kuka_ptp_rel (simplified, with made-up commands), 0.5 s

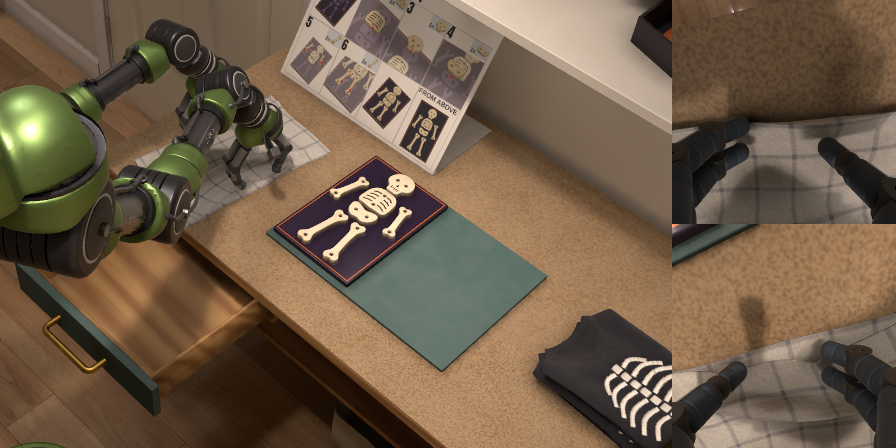R joints -30 41 46 -32 -61 -124, 684 64 830, -1 0 -100, -96 29 1, 60, tips 0 -39 146, 12 38 147, -12 38 146. L joints 2 28 68 14 -59 157, 704 222 830, 0 1 -100, 95 -31 0, 55, tips 0 37 145, 12 -36 147, -12 -36 147. Torso joints 627. Base. Camera -317 -956 2248, 53 43 -73, 69 -72 7

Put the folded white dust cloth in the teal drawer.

R: PTP_REL {A1 -0.03, A2 0.73, A3 -3.09, A4 -1.00, A5 2.11, A6 1.64}
R: GRIP(60.6)
L: PTP_REL {A1 0.05, A2 0.41, A3 -2.34, A4 0.36, A5 1.76, A6 -0.63}
L: GRIP(55.2)
